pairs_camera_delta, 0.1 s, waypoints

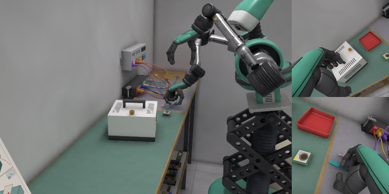R 141 46 1573, -11 99 7, -90 -13 40, 6, tips 17 32 106, 18 62 108, 6 43 74, -10 40 66, -21 39 60. L 149 -146 1225, -1 95 30, 97 9 -24, 61, tips 15 -9 125, 21 -85 126, 4 -85 125, -12 -86 122, -27 -87 110. Base. Camera 538, 1 -95 -30

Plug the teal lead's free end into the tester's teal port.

R: position x=-1 y=+0 z=+1 rotation rx=+0.0 ry=+0.1 rz=+0.1 grip=+1 thumb thumb_x=+0 thumb_y=+0 thumb_z=+0 index index_x=+0 index_y=+0 index_z=+0 middle middle_x=+0 middle_y=+0 middle_z=+1 ring ring_x=+0 ring_y=+0 ring_z=+1 little little_x=+0 little_y=+0 little_z=+0 | L: position x=+0 y=+0 z=+0 grip=+1 thumb thumb_x=+0 thumb_y=+0 thumb_z=+0 index index_x=+0 index_y=+1 index_z=+0 middle middle_x=+0 middle_y=+0 middle_z=+0 ring ring_x=+0 ring_y=+0 ring_z=+0 little little_x=+0 little_y=+0 little_z=+0 | base forward=+0 left=+0 turn_left=+0.0
